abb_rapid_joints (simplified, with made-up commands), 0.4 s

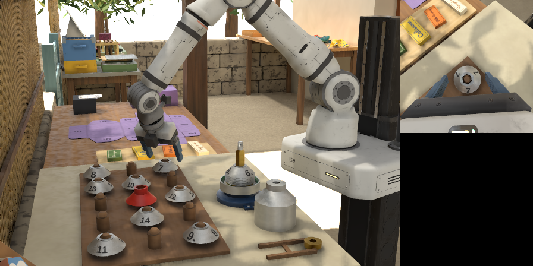R joints 22 41 102 -29 57 -35, 472 -263 54, -41 -28 -87, -56 83 0, 89. Torso joints 509. Camera 1128 961 511, -52 -81 -27, -84 54 -1
MoveAbsJ [21.8,41.4,102.5,-29.1,57.4,-35.4], v10, fine, tool0;
g_MoveTo 88.9;
Set_torso [509.4];

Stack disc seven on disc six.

MoveAbsJ [21.7,44.5,103.0,-30.7,54.0,-33.7], v80, fine, tool0;
